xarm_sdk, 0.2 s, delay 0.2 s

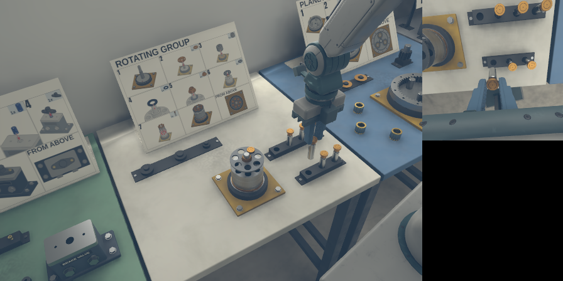R 407 -48 159, 0 0 -100, -19 -98 0, 20. Camera 51 473 746, 61 -38 -69, -60 -79 -10
arm.set_servo_cartesian([407.3, -48.2, 158.7, 180.0, 0.0, -11.0])
arm.set_gripper_position(152)

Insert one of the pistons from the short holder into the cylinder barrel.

arm.set_servo_cartesian([431.7, 12.9, 216.0, 179.9, 0.1, -11.0])
arm.set_gripper_position(0)
